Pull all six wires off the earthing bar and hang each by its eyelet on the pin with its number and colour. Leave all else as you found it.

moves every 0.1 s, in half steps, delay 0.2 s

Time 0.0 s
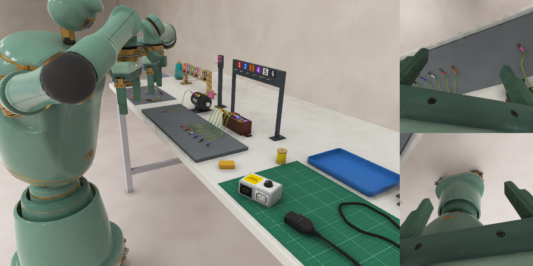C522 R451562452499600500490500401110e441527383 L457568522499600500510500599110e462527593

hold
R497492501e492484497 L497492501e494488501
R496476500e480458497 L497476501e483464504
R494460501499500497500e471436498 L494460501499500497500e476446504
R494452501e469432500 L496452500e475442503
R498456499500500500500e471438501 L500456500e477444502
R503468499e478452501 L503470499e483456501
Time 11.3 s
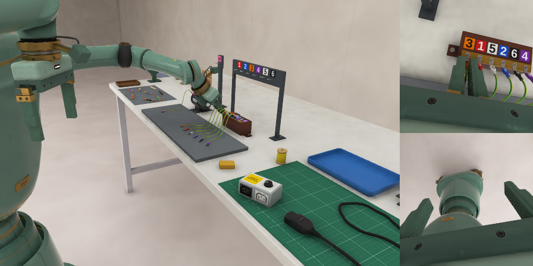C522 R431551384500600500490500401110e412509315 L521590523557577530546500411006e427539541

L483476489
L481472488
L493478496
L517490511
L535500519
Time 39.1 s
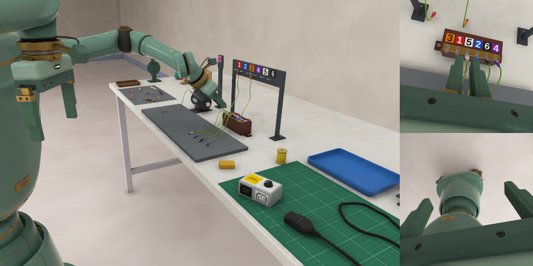C522 R431551384500600500490500401110e413509315 L520582512558576531546501411011e431525536

L498498499
hold
L502502501
L512514507
L519526512
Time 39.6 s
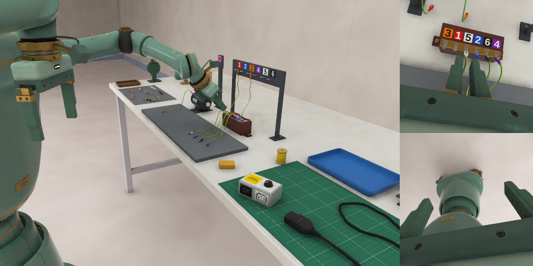C522 R430551384500600500490500401110e412509315 L521583512557576530546500411011e431525535

L519530512
L516524508
L513516506
L509510505
hold
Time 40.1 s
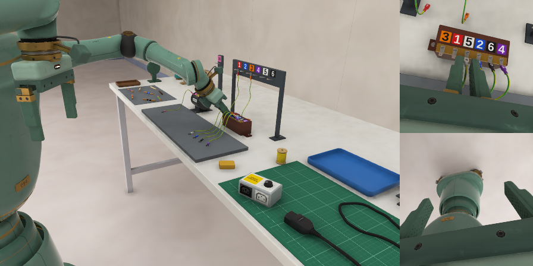C522 R430550384500600500490500401110e412509315 L525590514557576530546500411011e434529533

hold
L500500500500500500489
hold
hold
hold
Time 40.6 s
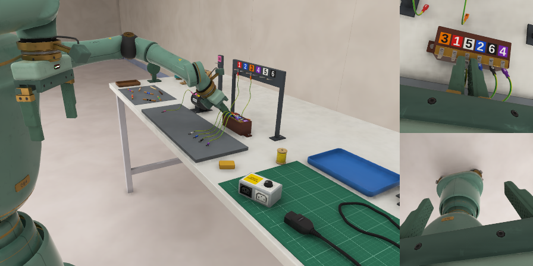C522 R430550384500600500490500401110e413509315 L526590515557576530546500411006e434529533

hold
L497496498
L493490496
L490486494
L486480492
L483474489
L481472488498500499500
L497478498
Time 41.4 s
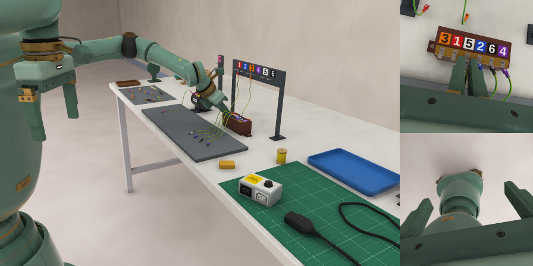C522 R431551384500600500490500401110e413509315 L525590514557577530546501411006e433528534

L520492513
L535504519
L540512523
L535518519
L525526513
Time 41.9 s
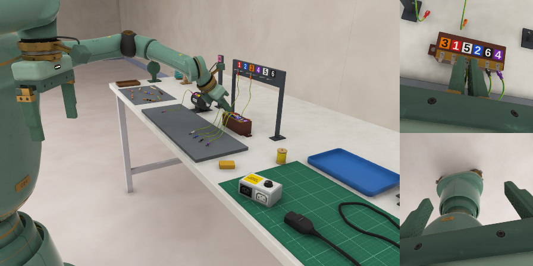C522 R431551384500600500490500401110e412509315 L528587516557577529546500411006e435529531

L513520506
hold
hold
L497498501500500500510
L499500502500500500507
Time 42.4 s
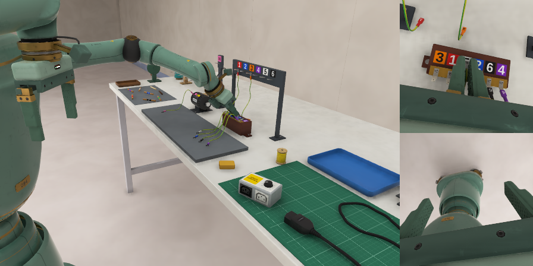C522 R430551384500600500490500401110e413509315 L533591518557576529546500411006e437532529

hold
L495488497496496500500
L490474494491488499500
L479460492473464495500e494474506
L468454487450436490500e489466510
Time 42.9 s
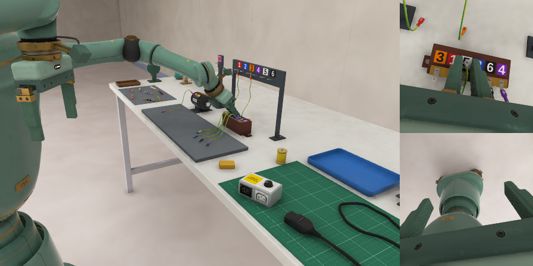C522 R431551384500600500490500401110e413509315 L533590518557577529548498412013e437530530

L461458483436416489500
L460468480435408491500
L462480481439404493500
L464486482440402494500
L463488484444400496500e497478498
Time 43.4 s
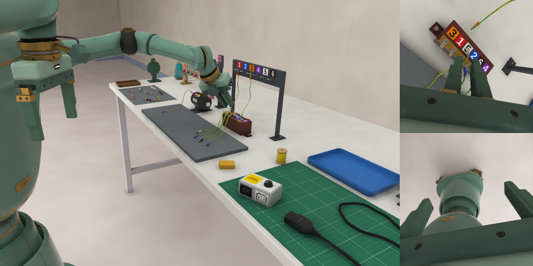C522 R430551384500600500490500401110e413509315 L523580514544587523589460478013e434524532

L463490484447398498500e498478496
L464494482452396498500e499478494
L464500482455394500500e499480494
L464502482458394503500e501484494
L464504482462392505500e500482493
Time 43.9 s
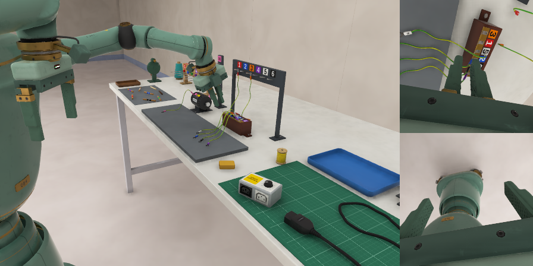C522 R430551384500600500490500401110e413509315 L515578510530594516568467565013e433519531

L463510484467392508500
L463514484470390510500
L463520484475390510500e504504498
L464528482478390512500e502520504
L466544483483400513500e505524503
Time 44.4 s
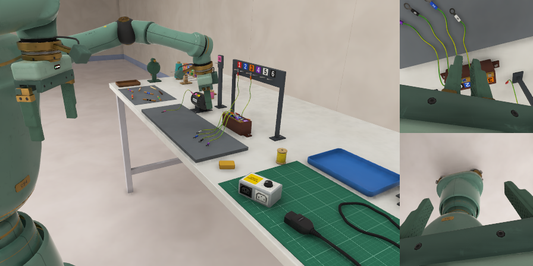C522 R431551384500600500490500401110e413509315 L506581505513599507480496598013e433516530

L469556485488416511500e503530507
L477550491493444507500
L486538496495472504500
L494520499
L497508498
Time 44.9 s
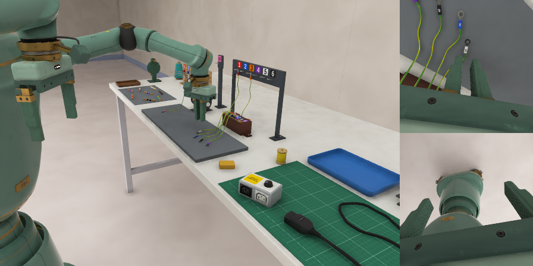C522 R431551384500600500490500401110e413509315 L499593502500600500420500560013e434522531

hold
hold
L504512500502502501500
L509526501502504501500
L507530500
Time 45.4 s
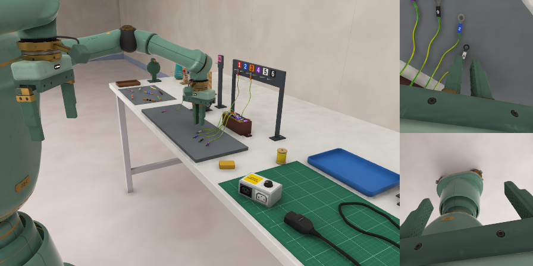C522 R430550384500600500490500401110e413509315 L498596502500600500419500559013e435523531

L503524502
L499518502
L498512499
L498506499
hold
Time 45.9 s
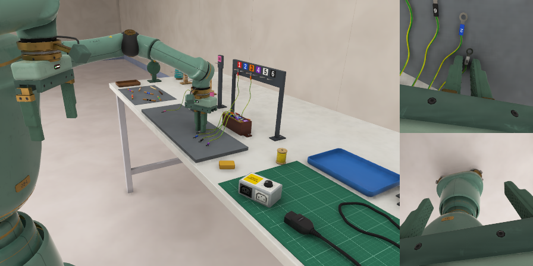C522 R430550384500600500490500401110e413509315 L500602502499600500420499560013e436527529

hold
L500500500501500498486
hold
hold
hold
